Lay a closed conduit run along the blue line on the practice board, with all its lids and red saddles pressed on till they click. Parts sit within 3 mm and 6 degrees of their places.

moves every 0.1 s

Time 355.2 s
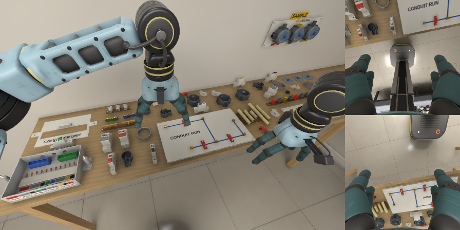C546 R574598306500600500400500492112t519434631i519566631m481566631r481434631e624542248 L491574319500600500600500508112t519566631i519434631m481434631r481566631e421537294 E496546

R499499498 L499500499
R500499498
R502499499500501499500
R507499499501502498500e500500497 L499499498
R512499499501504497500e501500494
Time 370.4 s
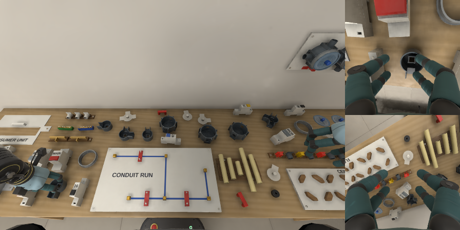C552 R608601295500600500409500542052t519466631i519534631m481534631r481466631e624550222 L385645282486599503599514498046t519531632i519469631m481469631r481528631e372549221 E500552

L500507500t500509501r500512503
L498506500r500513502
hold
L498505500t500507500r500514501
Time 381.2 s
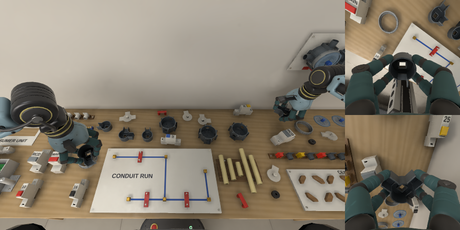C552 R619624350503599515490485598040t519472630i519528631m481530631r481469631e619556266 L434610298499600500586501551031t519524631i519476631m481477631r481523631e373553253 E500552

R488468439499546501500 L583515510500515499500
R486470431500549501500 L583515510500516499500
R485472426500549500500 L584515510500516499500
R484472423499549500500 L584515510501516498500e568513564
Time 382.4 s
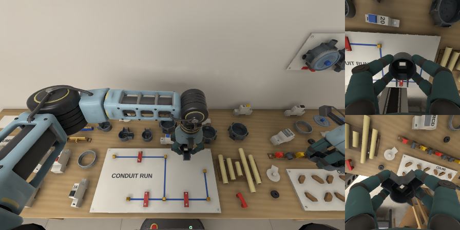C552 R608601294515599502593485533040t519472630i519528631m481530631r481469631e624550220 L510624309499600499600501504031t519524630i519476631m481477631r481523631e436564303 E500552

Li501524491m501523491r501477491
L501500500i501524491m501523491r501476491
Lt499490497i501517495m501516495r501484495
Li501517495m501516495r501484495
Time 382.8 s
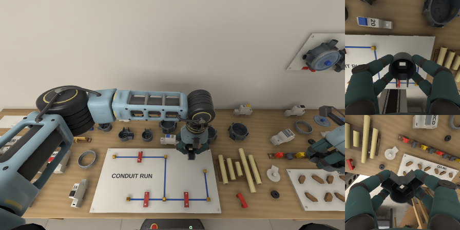C552 R607601293515599501594486532040t519472630i519528631m481530631r481469631e624550220 L515625310499600499600501501031t519524630i519476631m481477631r481523631e439565303 E500552

L499499499500500499500i501517495m501516495r501484495 B499499500
Li501517494m501517495r501484495 B494493499
Li501517494m501517495r501484495 B484481499
L501499497i501517494m501517495r501484495 B475471498
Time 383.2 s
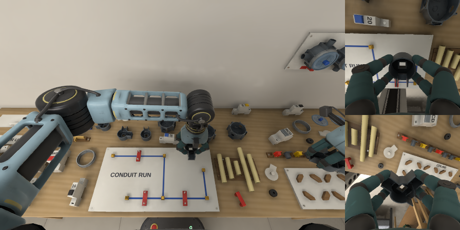C553 R608601292515599501594486532040t519472630i519528631m481530631r481469631e626550218 L516625309501600499600499501032t518524630i519476631m481476631r481524631e441565301 E500552

Li501517494m501517494r501484495 B471467498
Li501517494m501517494r501484495 B475471498
L500500500i501517494m501517494r501484495 B484482499
Li501517495m501517495r501484495
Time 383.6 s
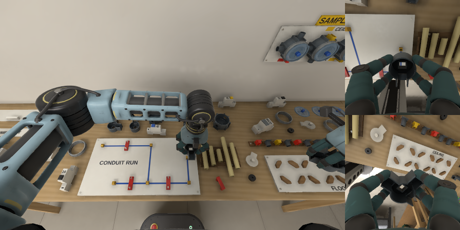C552 R607602294514599502594486532040t519472630i519528631m481530631r481469631e621550223 L514625311499600500600501501032t518524630i519476631m481476631r481524631e435565305 E500552

Lt500489497i501517495m501517495r501484495
Li501517495m501517495r501484495
Li501517494m501517494r501484495
Li501517494m501517494r501484495
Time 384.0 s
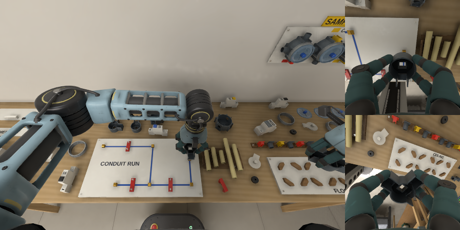C553 R608601293515599501594485532040t519472630i519528631m481530631r481469631e626550219 L515625310501600499600499501032t519524630i519476631m481476631r481524631e440565301 E500552

Li501517494m501517494r501484495
Li501517495m501517495r501484495
Li501517495m501516495r501484495
Li501517495m501516495r501484495
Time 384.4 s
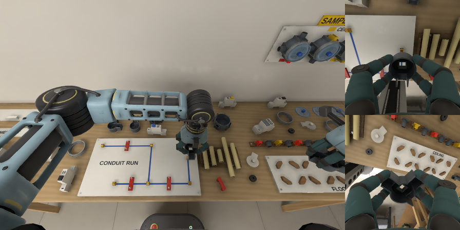C552 R607601293514599501594486532040t519472630i519528631m481530631r481469631e623550221 L515625310500600499600500501032t519524630i519476631m481476631r481524631e438565303 E500552

Li501517495m501517495r501484495
Li501517495m501517495r501484495
Li501517495m501517495r501484495
Li501517494m501517494r501484495
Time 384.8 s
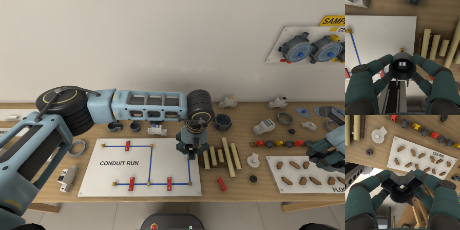C552 R607601293515599501594486532040t519472630i519528631m481530631r481469631e624550220 L515625310500600499600500501032t519524630i519476631m481476631r481524631e439565303 E500552

L498505499i501517494m501517494r501484495
L498517499i501517494m501517494r501484495
L498529498i501517495m501517495r501484495
L499535498501500500500i501517495m501517495r501484495
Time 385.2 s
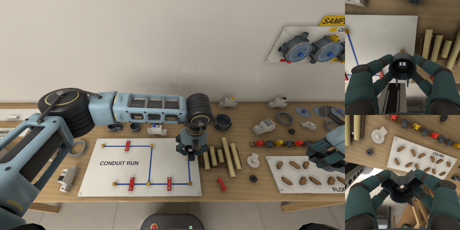C552 R607601293515599501594486532040t519472630i519528631m481530631r481469631e624550220 L515628310500600499600500501032t519524630i519476631m481477631r481524631e439567302 E500552

L499532498i501518494m501518494r501482494
L499520498t499487496i501521493m501520493r501480493
Lt499485496i501523492m501523492r501478492
Lt499487496i501522492m501521492r501479493
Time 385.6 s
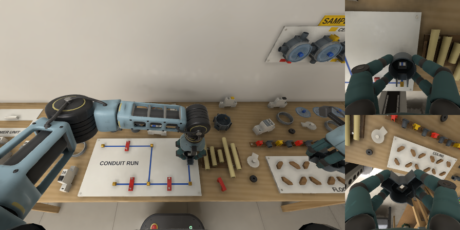C552 R607601293515599501594486532040t519472630i519528631m481530631r481469631e624550220 L515638310500600500600500501032t519524630i519476631m481477631r481523631e440570301 E500552

Lt500490497i501517494m501517494r501484495
Li501517495m501517495r501484495
Li501517495m501517495r501484495
Li501517495m501517495r501484495
L498499499i501517494m501517494r501484495
Li501517494m501517494r501484495
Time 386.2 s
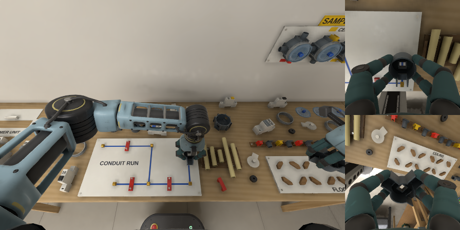C552 R607601293515599501594486532040t519472630i519528631m481530631r481469631e624550220 L515638310500600500600500501032t519524630i519476631m481476631r481524631e439570301 E500552

Li501517494m501517494r502484495
Li502517495m502517495r502484495
Li502517495m502517495r502484495
Li502517495m502517495r502484495
L499500498i502517495m502517495r502484495
Li502517495m502517495r502484495
Ri500479494r500525492 L499504499i502517495m502517495r502484495
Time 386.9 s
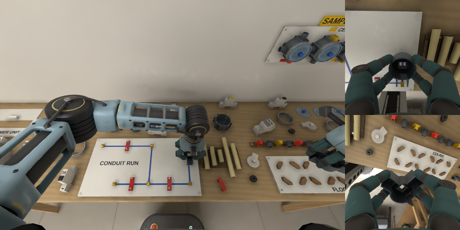C552 R607601293515599501594486532040t519472630i519528631m481530631r481469631e624550220 L515638310500600500600500501032t519524630i519476631m481476631r481524631e439570301 E500552

L499508500i502517494m502517494r502484495
L499514500i502517494m502517494r502484495
L499518499i502517495m502517495r502484495
L499517499500499500500i502517495m502517495r502484495
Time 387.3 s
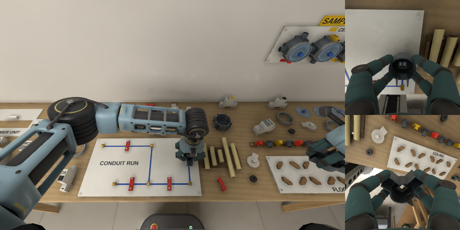C552 R607601293515599501594486532040t519472630i519528631m481530631r481470631e624550220 L515642310500600500600500501032t519524630i519476631m481477631r481524631e440572301 E500552

L499515499i502517495m502517495r502484495
L499513499i502517495m502517495r502484495
L499511499500500500500i502517495m502517495r502484495
L499507499i502517495m502517495r502484495
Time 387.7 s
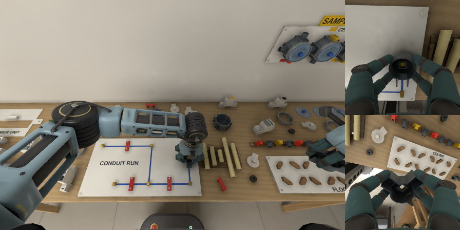C552 R607601293515599501594486532040t519472630i519528631m481530631r481470631e624550220 L515647310500600500600500502032t519524630i519476631m481476631r481524631e441574300 E500552

Li502517495m502517495r502484495
L499501499i502517495m502517495r502484495
Li502517494m502517494r502484495
Li502517494m502517494r502484495
Li502517495m502517495r502484495
Lt499494499i501510498m501509498r501491498
L499499499t500499500i500501500m500501500r500499500
Lt500502500i500498500m500498500r500502500
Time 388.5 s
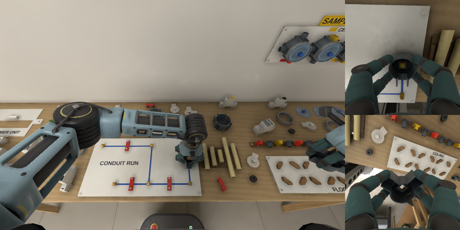C552 R607601293515599501594486532040t519472630i519528631m481530631r481470631e624550220 L515648310500600500600500502034t519525631i519475631m481475631r481525631e441575300 E500552

L499499499t500504500i500496500m500496500r500504500
L499495499t500509500i500491500m500490500r500510500
L499486499t500513500i500488500m500487500r500513500
R491500499500499500500 L498476499t500508500i500491500m500491500r500509500
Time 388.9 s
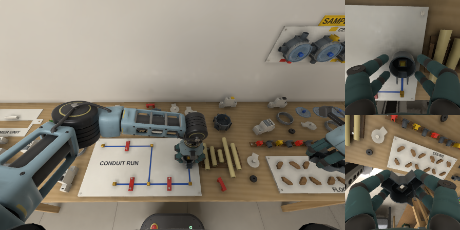C552 R607601293515599501594486532040t519472630i519528631m481530631r481470631e624550220 L515645310500600500600500502054t519536631i519465631m481465631r481535631e441574300 E500552

R476503498500498500500 L497467499i500496500
R457507501500496500500 L491460498i500499500
R440510507500494500500 L481453497
R429512514500492500500 L468453495500502500500
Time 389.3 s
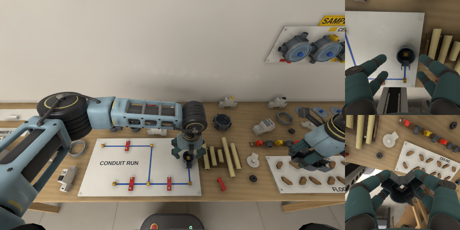C552 R593604295515599502592485537040t519472630i519528631m481530631r481470631e625550227 L511632309500600500600500502058t519537631i519463631m481463631r481537631e436569302 E500552

R423512518500492500500 L454458494500507500500
R421512517500492501500 L441467492499511500500
R419512512501493501500 L431475490499513501500
R419512504501493501500e475508582 L425481488499513501500
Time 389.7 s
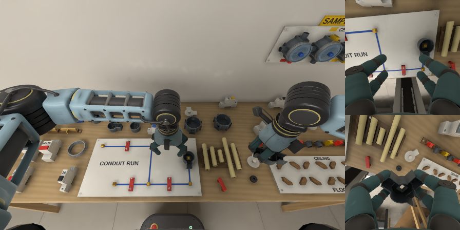C552 R571608300515599503589485544040t519472630i519528631m481530631r481470631e624552253 L495622307501600500600499492058t519537631i519463631m481463631r481537631e418562300 E500552

R419512495501493501500 L423483488499512501500
R421512486500493501500 L422485488499512501500
R422512478500492501500 L422485488500512501500
R423513474500492501500 L422486488500512501500
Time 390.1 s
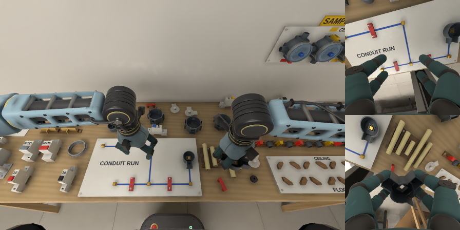C552 R545612297515599504585485551040t519472630i519528631m481530631r481470631e611556278 L470616304501600500598499478058t519537631i519463631m481463631r481537631e395558287 E500552

R423513475500492501500 L422486488500512501500
R422514480500492501500e423514553 L422486488499512501500
R421513486500492501500 L422486487499512501500
R420514491500492501500 L422485488499511501500
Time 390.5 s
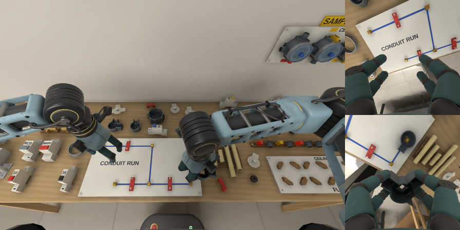C552 R519617290514599505580486559040t519472630i519528631m481530631r481470631e587561297 L445611300501600500594499465058t519537631i519463631m481463631r481537631e377554263 E500552

R420514493500492501500 L422485488499511501500
R420514495501491502500 L423485488499512501500
R423516495501489502500 L423485488500512501500
R429521496501490502500 L423485488500512501500
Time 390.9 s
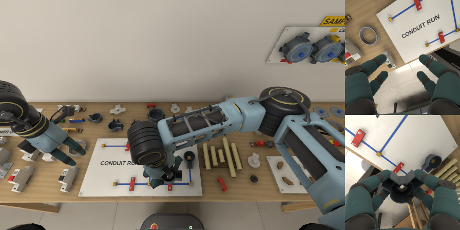C552 R489622288513599507572486568040t519472630i519528631m481530631r481470631e559565303 L416606296501600500587499451058t519537631i519463631m481463631r481537631e372551236 E500552

R438529497e440510492 L424485488500511501500e504499444
R452536498 L429486489500511501500
R468540499 L440488490500509501500
R483536500 L456492492500507501500
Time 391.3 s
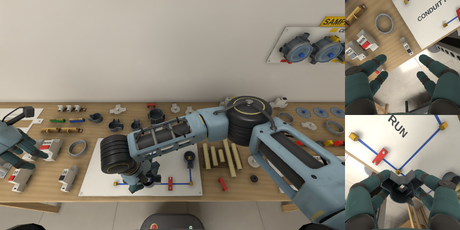C552 R474634287513599507569486571040t519472630i519528631m481530631r481470631e542570300 L393602293501600500581499441058t519537631i519463631m481463631r481537631e374550220 E500552

R493523500 L475495495
L489497497
R501503500500499501500
hold
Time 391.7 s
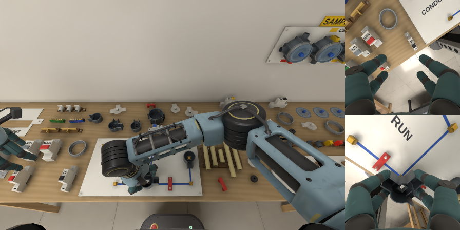C552 R472639287512599508569486571040t519472630i519528631m481530631r481470631e540572299 L389601292501600500579499439058t519537631i519463631m481463631r481537631e374550217 E500552

hold
L501500499
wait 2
L502499499
R502499499 L503499499
L503499499
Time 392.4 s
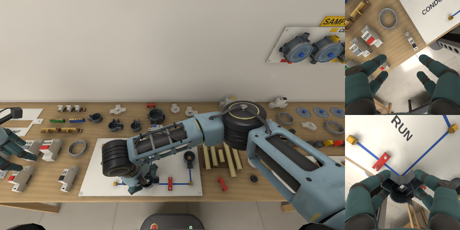C552 R472639287512599507569487571040t519472630i519528631m481530631r481470631e540572299 L389601292501600500579500439058t519537631i519463631m481463631r481537631e374550217 E500552

hold
hold
hold
R502504500500500502500
R503509501500500503500
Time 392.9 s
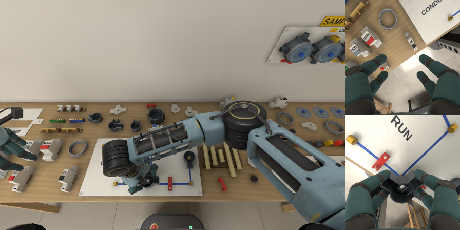C552 R473639288511599507569487571040t519472630i519528631m481530631r481470631e541573299 L389601292501600500579500439058t519537631i519463631m481463631r481537631e374550217 E500552

R503514501500500503500
R503517500
R502517499
R501515499
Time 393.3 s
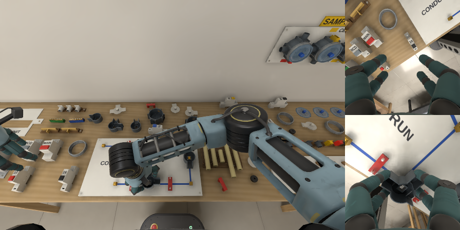C552 R473644288509599507569489571040t519472630i519528631m481530631r481470631e542575298 L389601292501600500579500439058t519537631i519463631m481463631r481537631e374550217 E500552

R501512499
R501510499
R501507499
hold
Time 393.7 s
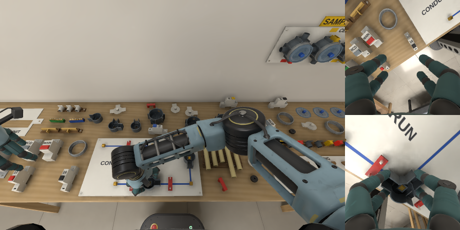C552 R473648288509599507569489571040t519472630i519528631m481530631r481470631e542577298 L389601292501600500579500439058t519537631i519463631m481463631r481537631e374550217 E500552

hold
hold
Rt500510497i500484496m500481495r500519495 L510505512500501500500
R501499499t500503499i500494499m500494499r500507499 L520510526500503500500
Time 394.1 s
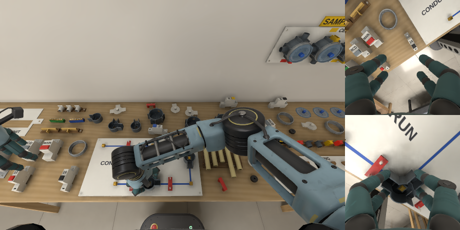C552 R473648288509599507569489571040t519472630i519528631m481530631r481470631e542577298 L389601293501600500579500439058t519537631i519463631m481463631r481537631e374550218 E500552

R501499500t500499500i500501500m500501500r500499500 L531517543500504501500
R501497500t500497500i500503500m500503500r500497500 L537520554500505501500
R501490500t500495500i500505500m500505500r500495500 L542523559500505500500
R501480499t500493501i500508500m500506500r500494500 L544523561501506500500
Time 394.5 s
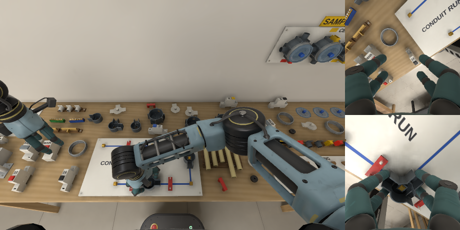C552 R473647288509599507569489571047t519468630i519531631m481533631r481466631e542577298 L400608309500600499576499435058t519537631i519463631m481463631r481537631e372551239 E500552

R503470499i500506500m500504500r500496500e502485506 L545524561501506500500
R505462499r500498500e505481508 L545523562501506500500e523508574
R515455499e514479510 L545524562501506500500
R525451500500499500500e524478511 L544524562502506500500
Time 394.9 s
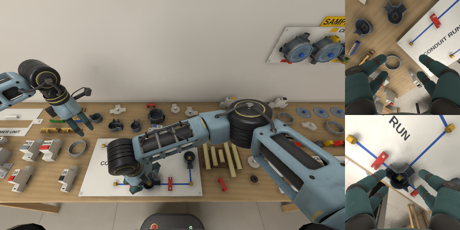C552 R475636288508599508569489571057t519463631i519537631m481537631r481463631e544571300 L414616330500600498572498430058t519537631i519463631m481463631r481537631e378554264 E500552

R536457500499491500500 L541526558502506501500
R544465501499481500500 L538528552502506501500
R556475501498470500500 L530530540
R566480501498463500500 L521531529
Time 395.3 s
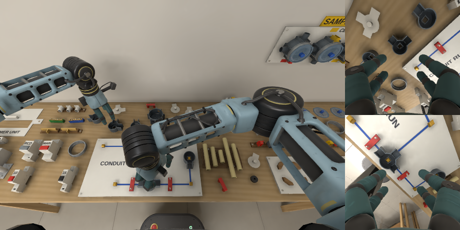C552 R488623288506599508556490582058t519463631i519537631m481537631r481463631e558565303 L426626348499600498567499426058t519537631i519463631m481463631r481537631e391558282 E500552

R574484501498461500500 L512522516
R578485502498462500500e587479479 L506512506
R578485506498463500500
R578485511498463499500
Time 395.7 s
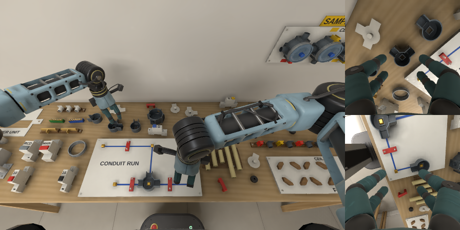C552 R512618290501600508515492598058t519463631i519537631m481537631r481463631e587558298 L429632352499600499567500425058t519537631i519463631m481463631r481537631e395561286 E500552

R576486518497463499500 L500499499
R574487524497464499500
R575487524498466499500
R576487520498467499500
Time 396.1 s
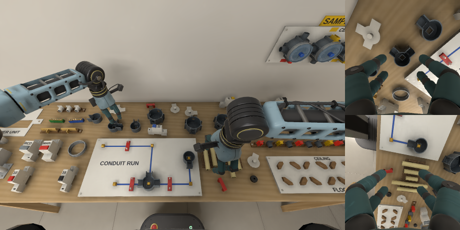C552 R537613297498600505474494596058t519463631i519537631m481537631r481463631e612553278 L429632353499600500567500425058t519537631i519463631m481463631r481537631e395561286 E500552

R578487511499468499500
R579488502499468498500
R579488492499468498500
R578488484498468498500
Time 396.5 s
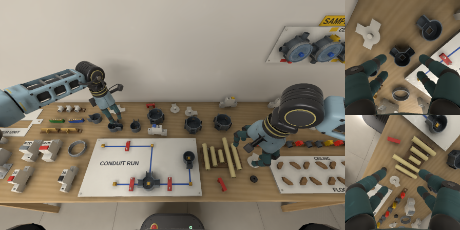C552 R562609300497600504441495580058t519463631i519537631m481537631r481463631e625551251 L429632353499600500567500425058t519537631i519463631m481463631r481537631e394561286 E500552

R576487479498466498500
R576486478498465498500e499502429 Le501500500
R576486484499464497500e495504443
R575486491499465497500e494505459
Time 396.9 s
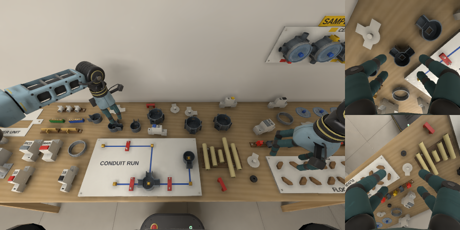C552 R588604294498600501414497551058t519463631i519537631m481537631r481463631e625552226 L429632353499600500567500425058t519537631i519463631m481463631r481537631e395561286 E500552

R566489496499469498500
R554491498499475498500
R535494499499484498500
hold
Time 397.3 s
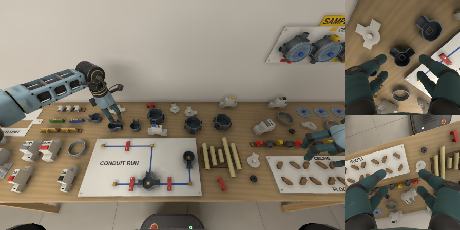C552 R607601294499600500403499522058t519463631i519537631m481537631r481463631e624552219 L429631353499600500567500425058t519537631i519463631m481463631r481537631e394561286 E500552

hold
hold
hold
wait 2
R499500498 L499500499
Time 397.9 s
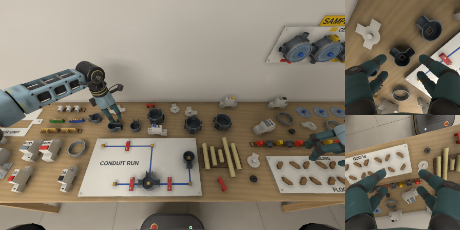C552 R609601294500600500402500520058t519463631i519537631m481537631r481463631e624552219 L429631353499600500567500425058t519537631i519463631m481463631r481537631e394561286 E500552

R498500498 L498500499
hold
L498499499
hold
hold
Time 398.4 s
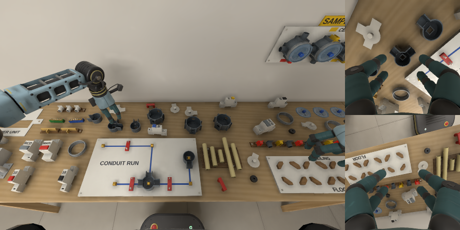C552 R608601294500600500402500520058t519463631i519537631m481537631r481463631e624552219 L428632353499600500567500425058t519537631i519463631m481463631r481537631e394561286 E500552

hold
L499515499500500499500
L499531499
L499541499
L500542499501499499500
